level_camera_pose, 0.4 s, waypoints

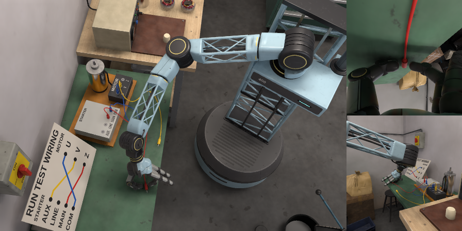R -22 1680 443, 24 84 -48, 97 -16 19, 22, tips 0 -24 158, 30 117 164, 0 21 160, -30 124 157. Base. Camera 1690, 6 90 44, 100 -6 0
R494920361524584452597484519022t500500500i500500500m500500500r500500500 B500500500

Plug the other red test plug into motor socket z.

R494921361524584452597484519014t500504500i500508493m500495500
